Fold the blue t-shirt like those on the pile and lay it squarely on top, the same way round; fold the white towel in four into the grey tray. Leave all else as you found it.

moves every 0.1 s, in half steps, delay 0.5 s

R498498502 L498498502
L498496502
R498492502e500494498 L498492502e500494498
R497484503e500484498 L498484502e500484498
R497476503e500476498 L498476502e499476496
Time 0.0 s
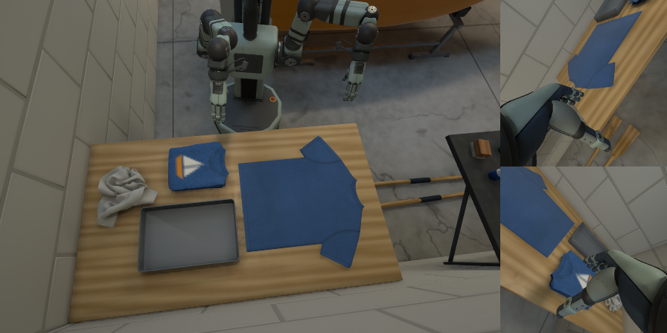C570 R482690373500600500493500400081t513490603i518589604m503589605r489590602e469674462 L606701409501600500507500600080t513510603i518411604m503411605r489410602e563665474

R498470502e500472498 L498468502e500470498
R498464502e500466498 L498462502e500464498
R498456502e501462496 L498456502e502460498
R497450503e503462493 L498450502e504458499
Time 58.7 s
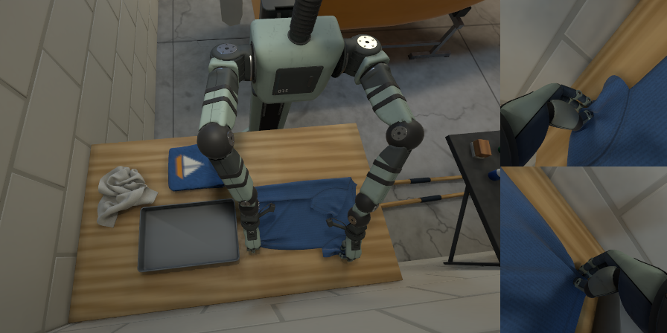C570 R513744261501600493510493401002t514536602i517550605m503551605r489547603e484637315 L598743252501600496489505599000t514462602i523453605m504452604r489456602e615649328

R500488508494500499500 L498472525496500499500t504489495
R500490508 L498472529496500499500r500501500
R498490511496500499500 L497474533494500499500
R497490513494500499500 L496476536494500499500
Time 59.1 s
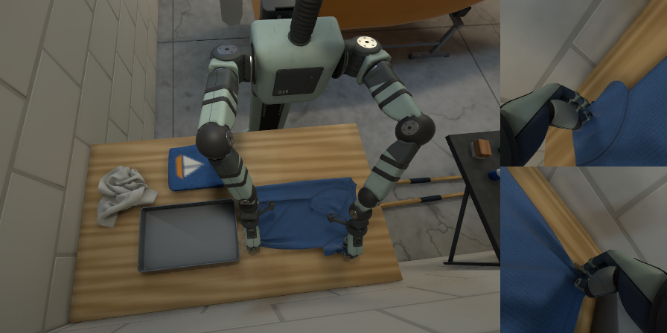C570 R512743262501599490511490401002t514536602i517550605m503550604r490547603e483635316 L597737255501600491490509599000t511462602i518451605m502452604r489457602e618642330

R497492513494500499500 L496478536494500499500
R499492513494500499500 L496482538
R499492513494500499500 L497484540496500501500t504489496
R499494513 L495488540494500499500
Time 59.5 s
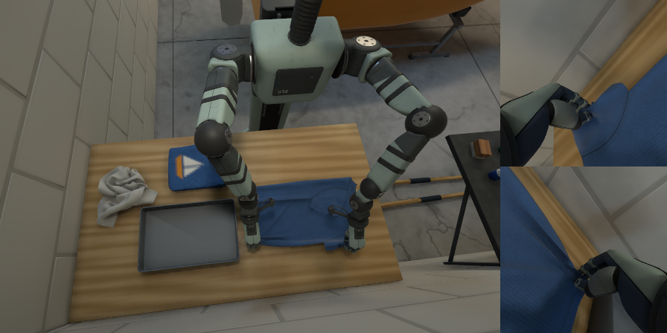C570 R512740263502599486511486402001t514536602i517550605m503550604r490547603e483634316 L597731260501599487490513599000t510462602i517451606m503451605r489457602e622636332

R499494513496502499500 L495490540494500499500
R497496515494500499500 L495494542496500499500e516498509
R497496515494500499500 L497496542494500499500e516500509
R497498515494500499500 L495500540494500499500
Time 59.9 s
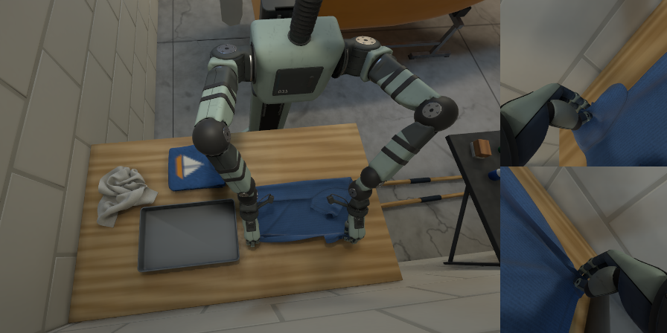C570 R512739265502598483511483402001t514536602i517550605m503550604r490547603e482632316 L596727266502599483490517598000t510462602i517452606m503452605r489458603e625631335

R499498513494500499500 L494502538494500499500
R499498513494500499500 L496506538496500499500
R499500513 L496510538496500499500
R499500513496500501500 L496514536494500499500
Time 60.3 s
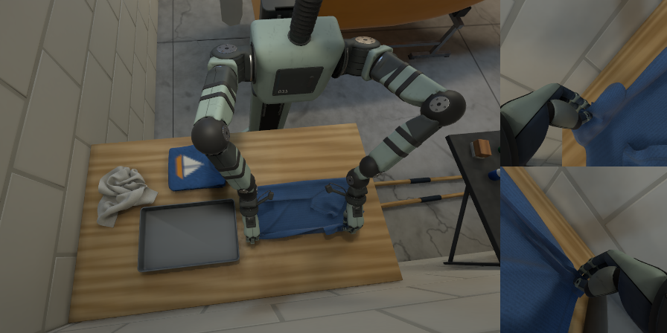C570 R512738267503598479510479403001t514536602i517550605m503550604r490547603e481632317 L596724274502598480490521597000t510462602i517451606m503452605r489458603e628628337

R499502513494500499500 L495516534494500499500
R498502511494500499500 L497518531494500499500
R498504509494500499500 L496520528
R498504509494500499500 L496522526496500499500
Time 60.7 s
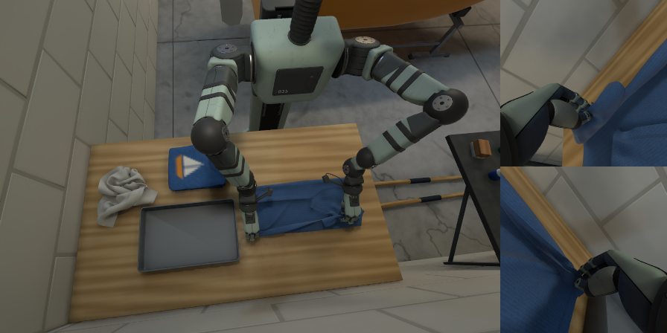C570 R511737270503596474510474404001t514536602i517550605m503550604r490547603e481632316 L595725283503597475490525596000t510462603i517451606m503451606r489458603e630629338

R498506509494500499500 L497524523494500499500e492520492
R500506508 L498526519494500499500e483518488
R499506506496500499500 L499528515494500499500e474518483
R499506504494500499500 L498528509494500499500e465518479
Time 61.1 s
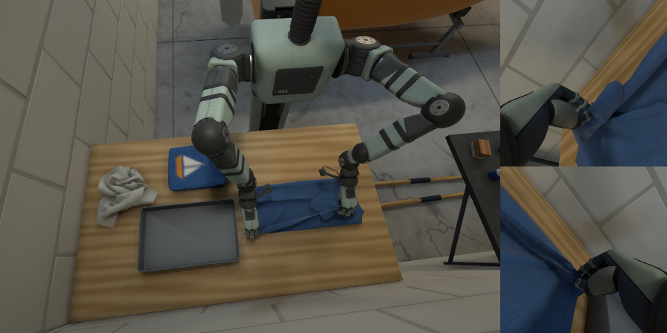C570 R511738272503596471510471405001t514536602i517550605m503550604r490547603e481633316 L594728289503596471490529595000t510462603i517451606m503451606r489458603e630632337

R499506504494500499500 L497528507494500499500e461516480
L499516504e475512487
L499506504e491506496
R500498502 Le500500500
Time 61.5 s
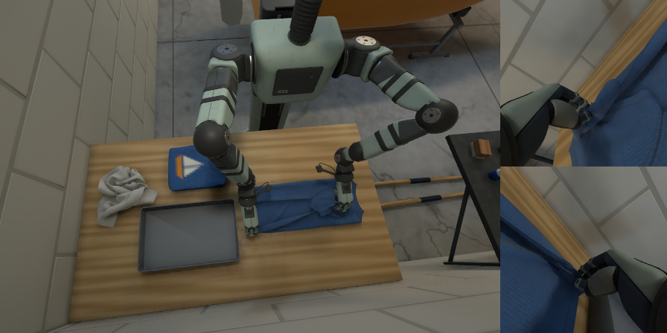C570 R511739273503594467510467406001t514536602i517550605m503550604r490547603e482635316 L594733294503595468490533594000t510462603i517451606m503451606r489458603e628636335

hold
hold
hold
hold
